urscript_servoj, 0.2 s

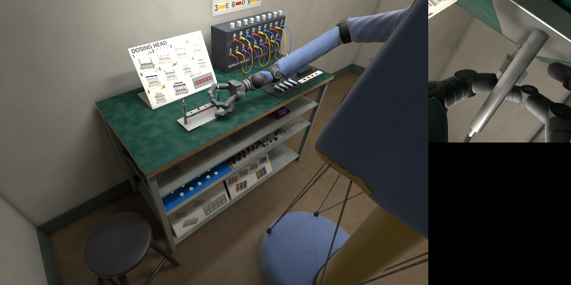R joints 69 38 -105 110 10 6 -57, 686 166 878, 18 97 -14, -87 9 -49, 31, tips 0 -13 159, 15 70 173, -15 11 166. Torso joints 671. Base. Camera -54 722 1474, 58 -45 -68, -62 -79 -1
servoj([1.1956, 0.6710, -1.8339, 1.9145, 0.1688, 0.1072, -0.9907])
rq_move(202)
set_thumb([0.000, -0.013, 0.159])
set_index([0.015, 0.070, 0.173])
set_middle([-0.015, 0.011, 0.166])
set_torso([0.671])
set_base([0.000, 0.000, 0.0000])

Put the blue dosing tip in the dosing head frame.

servoj([1.2086, 0.6782, -1.8232, 1.9341, 0.1555, 0.0953, -0.9793])
rq_move(203)
set_thumb([0.000, -0.014, 0.158])
set_index([0.015, 0.071, 0.173])
set_middle([-0.015, 0.010, 0.166])
set_base([0.000, 0.000, -0.0001])
